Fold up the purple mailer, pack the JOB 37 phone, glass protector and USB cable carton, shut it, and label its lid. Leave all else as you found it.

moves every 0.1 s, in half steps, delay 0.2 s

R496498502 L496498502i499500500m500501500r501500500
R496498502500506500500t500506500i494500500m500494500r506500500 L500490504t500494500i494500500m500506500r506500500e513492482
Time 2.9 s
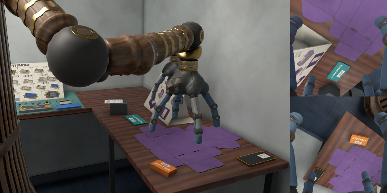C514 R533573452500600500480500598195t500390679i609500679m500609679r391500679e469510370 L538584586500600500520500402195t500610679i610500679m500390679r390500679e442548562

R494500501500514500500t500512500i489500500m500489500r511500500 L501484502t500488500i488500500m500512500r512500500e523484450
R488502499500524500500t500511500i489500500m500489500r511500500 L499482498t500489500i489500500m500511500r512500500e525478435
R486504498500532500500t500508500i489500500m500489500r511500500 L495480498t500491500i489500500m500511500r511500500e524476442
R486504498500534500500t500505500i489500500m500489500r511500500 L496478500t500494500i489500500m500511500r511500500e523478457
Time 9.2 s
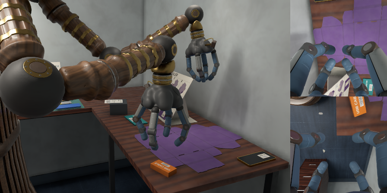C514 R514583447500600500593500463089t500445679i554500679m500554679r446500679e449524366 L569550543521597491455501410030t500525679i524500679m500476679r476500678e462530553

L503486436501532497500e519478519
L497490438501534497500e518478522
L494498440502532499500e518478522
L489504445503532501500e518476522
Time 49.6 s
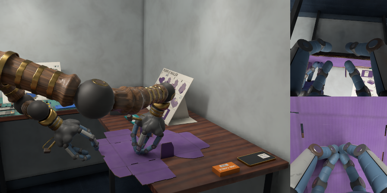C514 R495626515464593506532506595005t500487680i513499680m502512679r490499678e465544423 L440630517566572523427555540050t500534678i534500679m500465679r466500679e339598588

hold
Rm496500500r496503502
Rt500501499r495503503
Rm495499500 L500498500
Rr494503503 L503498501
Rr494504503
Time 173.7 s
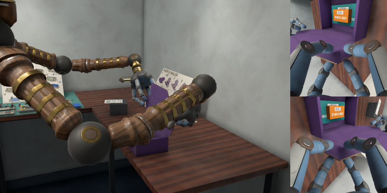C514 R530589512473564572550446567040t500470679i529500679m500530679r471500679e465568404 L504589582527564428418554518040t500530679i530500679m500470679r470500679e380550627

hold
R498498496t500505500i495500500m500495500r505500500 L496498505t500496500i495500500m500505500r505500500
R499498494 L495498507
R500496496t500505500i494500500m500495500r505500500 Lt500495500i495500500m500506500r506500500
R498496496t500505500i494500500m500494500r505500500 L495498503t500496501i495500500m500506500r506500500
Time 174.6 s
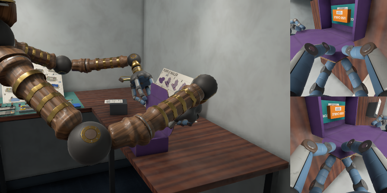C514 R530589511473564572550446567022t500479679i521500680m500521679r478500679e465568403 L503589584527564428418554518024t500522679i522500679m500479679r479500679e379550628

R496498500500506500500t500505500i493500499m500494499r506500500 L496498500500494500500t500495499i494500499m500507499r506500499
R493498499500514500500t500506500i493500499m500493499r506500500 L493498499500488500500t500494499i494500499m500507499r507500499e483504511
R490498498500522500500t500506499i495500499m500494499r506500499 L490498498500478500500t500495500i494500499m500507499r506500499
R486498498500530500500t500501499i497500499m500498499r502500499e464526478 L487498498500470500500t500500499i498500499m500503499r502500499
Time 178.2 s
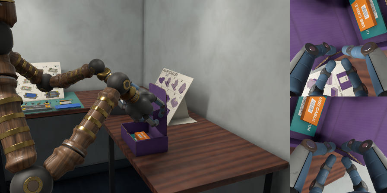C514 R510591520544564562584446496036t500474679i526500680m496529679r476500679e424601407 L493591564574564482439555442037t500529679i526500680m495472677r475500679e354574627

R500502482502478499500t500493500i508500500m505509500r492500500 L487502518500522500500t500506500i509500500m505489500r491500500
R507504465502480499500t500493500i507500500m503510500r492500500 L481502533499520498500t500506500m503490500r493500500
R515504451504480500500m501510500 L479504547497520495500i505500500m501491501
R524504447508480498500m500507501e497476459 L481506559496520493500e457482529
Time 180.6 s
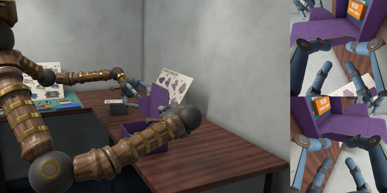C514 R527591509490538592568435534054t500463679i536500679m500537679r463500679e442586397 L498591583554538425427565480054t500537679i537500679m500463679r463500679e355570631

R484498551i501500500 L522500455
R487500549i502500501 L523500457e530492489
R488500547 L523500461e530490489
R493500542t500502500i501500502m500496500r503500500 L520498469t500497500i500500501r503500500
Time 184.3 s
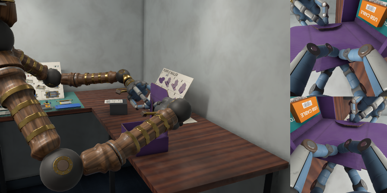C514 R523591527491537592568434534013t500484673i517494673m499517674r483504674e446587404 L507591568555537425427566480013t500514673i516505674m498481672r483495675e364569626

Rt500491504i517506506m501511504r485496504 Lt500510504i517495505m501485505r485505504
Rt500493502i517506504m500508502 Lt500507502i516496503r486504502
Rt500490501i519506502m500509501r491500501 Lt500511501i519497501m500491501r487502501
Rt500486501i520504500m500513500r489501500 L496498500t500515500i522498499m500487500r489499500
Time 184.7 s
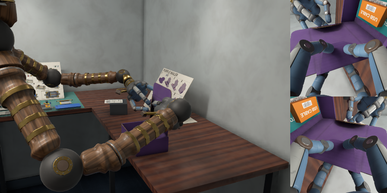C514 R523591527491537592568434534043t500469678i535499679m500532678r466500678e446588404 L507591567555537425427566480049t500531678i534500679m500462678r465500678e364569626

R495498498t500483500i522502498m500516500r486501500 Lt500517501i521499499m500483500r489499500
R494498497500498500500t500482500i523500497m500518500r483500500 L494498501500502500500t500517500i521500498m500482500r487499500
Rt500481500i513498499m500519500r482500500 L493498499t500517500i517501499m500482500r484499500
R495498498t500483500i503497500m500514500 L493498499t500514500i505501500m500488500
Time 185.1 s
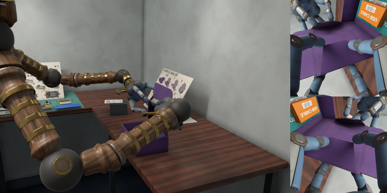C514 R523591527490537592568434534076t500452678i559503679m500547679r452500679e445588404 L507591567554537425427566480082t500549679i559498678m500447679r451500679e364569626

R492498497t500488500i496498501r492500500 L491498500t500509500i497501501m500495500r493500500
R492496497500498500500t500498500 L492498502500502500500t500503500i494501501m500501500
R494496497t500503500 L492498502t500499500m500503500
R494498497i499499500 L493496499
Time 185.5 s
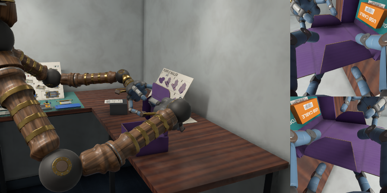C514 R522591526490537592567434534111t500432679i566501678m500563679r437500679e445588404 L506591567554537424427566481112t500565679i567499678m500434679r437500679e363569626

R494498497 L493498499t500499500
R494498497500498500500 L491498500500502500500
R494498497 L491498500
R494498497e507494496 L492498502
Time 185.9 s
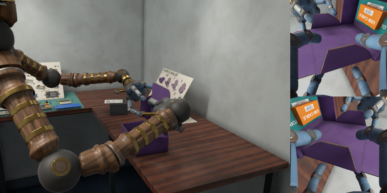C514 R521591526489537592567435535108t500436679i564500679m500564679r436500679e444588404 L505591567553537424427565481108t500564679i564500679m500436679r437500679e363570626

R494496497 L491498500500502500500
R494496497499498498500 L491496500
R492498497 L493496499
R493498499500498500500 L493498499500502500500
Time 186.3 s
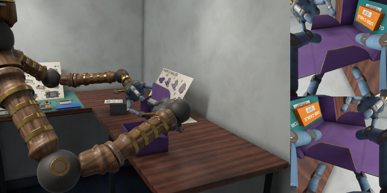C514 R520591525488537592567435535108t500436679i564500679m500564679r436500679e444587403 L503591567552538423426565482108t500564679i564500679m500436679r437500679e362570627

R495498498 L491498500
R494498497
R494496497500498500500 L492498502
R494496497 L491498500500502500500
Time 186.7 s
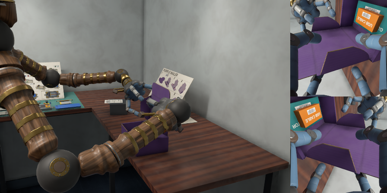C514 R519591524487538592566435536108t500436679i564500679m500564679r436500679e444588402 L502591567551538423426565483108t500564679i564500679m500436679r437500679e362570627

R495498494 L489498506
R496498488 L489498513
R501498477 L485498523e495496507
R509498466 L483498536e490494512
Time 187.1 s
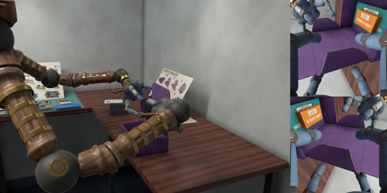C514 R519591523486538592566435537108t500436679i564500679m500564679r436500679e443588402 L501591568550538422426565483108t500564679i564500679m500436679r437500679e360570627

R518496452 L478496554e487492514
R525498440t500497500i503500500m500504500r496500500 L476492562503502501500t500497500i497500500m500503500r503500500e488486515
R531498439494500505500t500492500i509500500m500509500r491500500 L478478561510504502500t500492500i492500500m500508500r508500500e495468525
R534500448487502509500t500490500i510500500m500511500r489500500 L482464548518504504500t500488500i488500500m500512500r512500500
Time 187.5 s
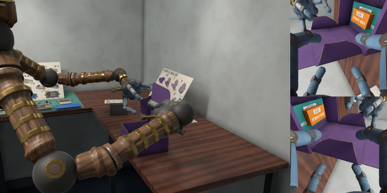C514 R522591514486537592566435537108t500436679i564500679m500564679r436500679e443586398 L497591578551538422426565484108t500564679i564500679m500436679r437500679e357569631

R534500462481504515500m500508500r492500500 L490446532527504509500t500488500i488500500m500512500r512500500
R534500474474506520500r496500500 L492434520531506511500t500488500i488500500m500512500r512500500
R534500478473508521500e558434490 L493430513533508512500t500488500i488500500m500512500r512500500e535396536
R535500480473508521500 L494430510535508511500t500488500i488500500m500512500r512500500e538390530
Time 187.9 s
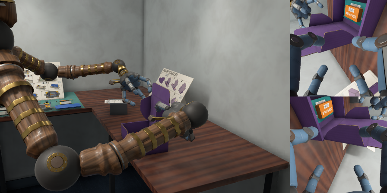C514 R530592503484546587573445542129t500426679i574500679m500574679r426500679e451576395 L495582587546552428423564496082t500550679i551500679m500449679r449500679e358554639

R535500480471508522500 L500428504535506511500t500488500i488500500m500512500r513500500e543392518
R533502481471508522500 L504432491535506511500t500489500i488500500m500512500r512500500e550394505
R533502485473510521500 L513436473536504513500t500497499i495500498m500506498r506500498e567390490
R531502491473510521500 L521440453534502514500t500488495i482500493m500518492r518500492e577394474
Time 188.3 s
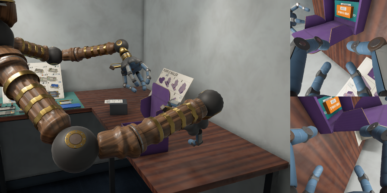C514 R538593498479560577583469547130t500425679i574500679m500575679r425500679e463562394 L494568589538573442418555516053t500535679i537500679m500463679r464500679e366530644

R524504503474512520500 L529444440534502514500t500498500i497500500m500503500r502500500e585396456
R518506518476516519500 L533446433534500514500t500493498i491500497m500509497r510500497e593400440
R511510530477520521500 L532450432533500512500t500504503i506500504m500494504r494500504e590408426
R510508536479522520500e533478542 L534458431533500512500t500497498i495500498m500505498r505500498e589420415
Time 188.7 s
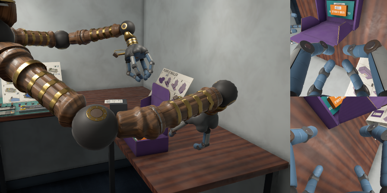C514 R545595497474570566590493543130t500425679i574500679m500575679r425500679e473552400 L500556579528589463414540530033t500527677i526500676m500474676r475500676e384507636

R509508538482522521500e531472547 L536474430531500511500t500504502i505500503m500495503r494500503e589438402
R511508539481522519500 L538490426530500509500e585454395
R510516540479522520500 L538510426527500509500e581476388
R511508539481522519500 L541514427524500508500i502500501e576486382
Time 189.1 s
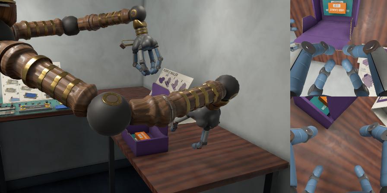C514 R548597504472576559595515527130t500425679i574500679m500575679r425500679e480546408 L508549564520597486410523538034t500528678i527500677m500474677r474500677e402492616

R509510538482522521500 L533516438519500506500e562494393
R509510538482522521500 L522510452515500503500
R508508541481522519500 L509504477
R508508541479522520500
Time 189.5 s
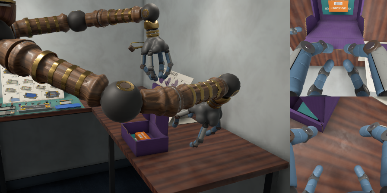C514 R551601513468579553594533507130t500425679i574500679m500575679r425500679e486542420 L517552550513599502409511541040t500530679i530500679m500471679r471500679e414489595

R508508541481520519500 L496500505500500500500
R504510543481518516500
R497512547484516513500
R485510553489510508500
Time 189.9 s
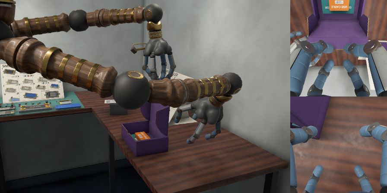C514 R553603520463580547588546489130t500425679i574500679m500575679r425500679e489539432 L517553548513599505409510541040t500530679i530500679m500471679r471500679e415489593

R473508561492506502500e503496550
R464508569495502498500e502498542
R462508569496500497500
R464510566496500497500 L496498500
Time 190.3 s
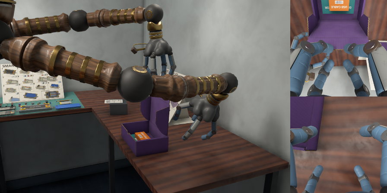C514 R550607534461582542583551476130t500425679i574500679m500575679r425500679e491537445 L518553548513599505409510541040t500530679i530500679m500471679r471500679e415489593

R477506542
hold
R497496499502500499500
hold
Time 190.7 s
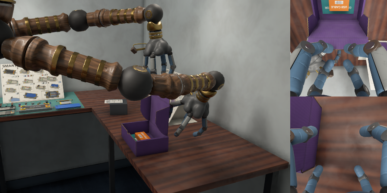C514 R544609546462584540583550475130t500425679i574500679m500575679r425500679e491538449 L517553548513599505409510541040t500530679i530500679m500471679r471500679e415489593

R493498504
R482502530499500498500
R470506556496500497500
R469508557e501496549
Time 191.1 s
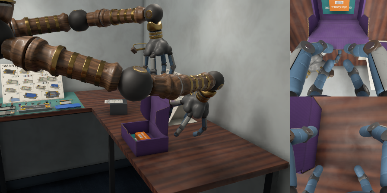C514 R544609546463583540583549475130t500425679i574500679m500575679r425500679e491539450 L518553548513599505409510541040t500530679i530500679m500471679r471500679e415489593

R475504542497500499500
R486500521
hold
hold
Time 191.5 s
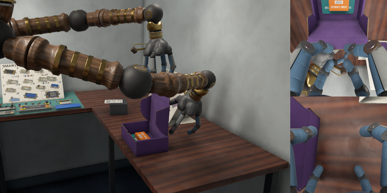C514 R539611557463585538584548474130t500425679i574500679m500575679r425500679e491538456 L517553548513599505409510541040t500530679i530500679m500471679r471500679e415489593

hold
R489500508 L496508502
R479502516 L496522502
R470504520 L498532501
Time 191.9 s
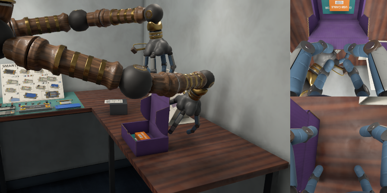C514 R539611557463585538584548474130t500425679i574500679m500575679r425500679e491539456 L518553548513599505409510541040t500530679i530500679m500471679r471500679e415489593

R467504519 L498534501
R467504515 L497534499
R472502510 L495528498t500497500i497500500m500503500r503500500
R479500504 L495518498t500495500i495500500m500505500r505500500
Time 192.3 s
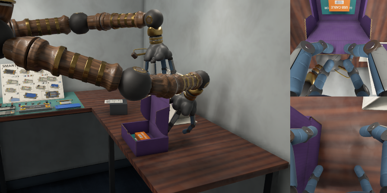C514 R533612562463585538584548474130t500425679i574500679m500575679r425500679e490541455 L518560548513599505409509541040t500530679i530500679m500471679r471500679e416494593

R486498498 L496508500t500495500i495500500r505500500
L496502502t500495500i495500500m500505500r506500500
Lt500495500i495500500m500505500r506500500
Lt500495500i494500500m500505500r506500500
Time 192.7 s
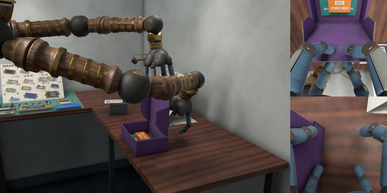C514 R529613562463585538584548474130t500425679i574500679m500575679r425500679e490542454 L518564548513599505409510541031t500525679i526500679m500474679r475500679e416496593

Lt500495500i494500500m500505500r506500500
Lt500495500i494500500m500505500r506500500
Lt500495500i494500500m500506500r506500500
Lt500495500i494500500m500506500r507500500
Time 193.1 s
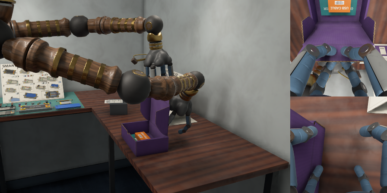C514 R529613562463585538584548474130t500425679i574500679m500575679r425500679e490542454 L518564548513599505409510541018t500519679i519500679m500480679r482500680e416496594

Lt500495499i493500499m500506499r507500499
Lt500499500i498500499m500506500r502500499
Lt500494497i491500495m500508495r510501494
Lt500484490i476499484m501523484r525501483
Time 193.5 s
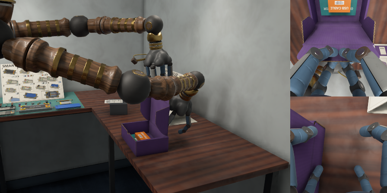C514 R529613562463585538584548474130t500425679i574500679m500575679r425500679e490542454 L518564548513599505409510541009t500514679i514500680m500486680r487499681e416496594

Lt500475483i464499473m501534473r537501472
Lt500474481i463499471m501537471r540501469
L492498497503500492500
L487502496507500483500i464498472r538502470e488490524
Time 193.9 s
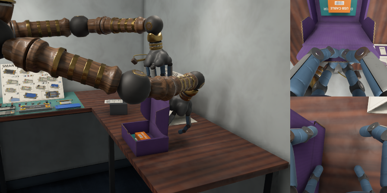C514 R529613562463585538584548474130t500425679i574500679m500575679r425500679e490542454 L518565548512599505409509541003t500512678i511501678m499489678r489499679e416496593

L480504497509500477500e484488533
L477508494511500474500
L477512494511500469500
L479514495511500469500
